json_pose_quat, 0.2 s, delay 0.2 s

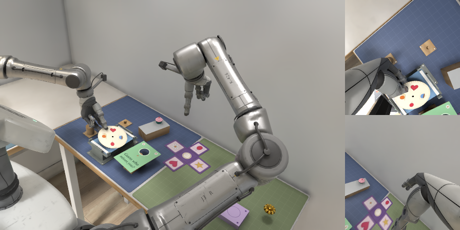R 664 -117 1091, 0 0 -100, 100 0 0, 104, tips 9 -10 133, 26 112 135, 7 113 135, -11 44 71. L 555 213 899, -12 -81 -57, -8 -57 82, 0, tips 17 -44 135, 26 -58 136, 7 -58 135, -11 -46 61. Base. Camera -104 -460 1614, 72 40 -57, 52 -85 7
{"right": {"position": [0.664, -0.117, 1.091], "rotation": [0.000, -0.707, -0.707, 0.001], "gripper": 0.104, "thumb": [0.009, -0.010, 0.133], "index": [0.026, 0.112, 0.135], "middle": [0.007, 0.113, 0.135], "ring": [-0.011, 0.044, 0.071]}, "left": {"position": [0.555, 0.213, 0.899], "rotation": [0.461, 0.884, -0.067, -0.036], "gripper": 0.000, "thumb": [0.017, -0.044, 0.135], "index": [0.026, -0.058, 0.136], "middle": [0.007, -0.058, 0.135], "ring": [-0.011, -0.046, 0.061]}, "base": [0.000, 0.000, 0.000]}

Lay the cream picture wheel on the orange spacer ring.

{"right": {"rotation": [0.001, -0.707, -0.707, 0.002], "ring": [-0.010, 0.043, 0.072]}, "left": {"position": [0.556, 0.214, 0.897], "rotation": [0.461, 0.884, -0.070, -0.038], "thumb": [0.017, -0.050, 0.133], "index": [0.025, -0.054, 0.134], "middle": [0.007, -0.056, 0.134], "ring": [-0.011, -0.046, 0.062]}}
